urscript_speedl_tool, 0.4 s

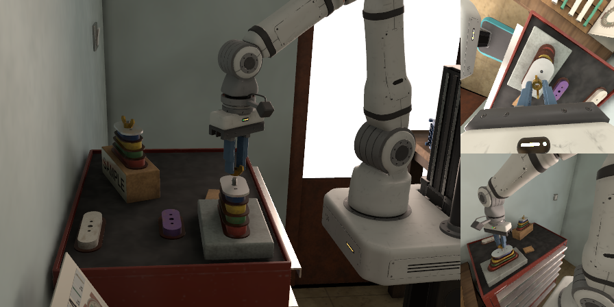R 23 447 1158, -1 100 0, -75 -1 -66, 21. Base. Camera 1568, 1 34 94, 100 -3 0

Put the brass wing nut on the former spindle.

speedl(in_tool([0.000, 0.000, 0.013, 0.00, 0.00, 0.00]), a=5)
rq_move(228)
set_base([0.000, 0.000, 0.000])
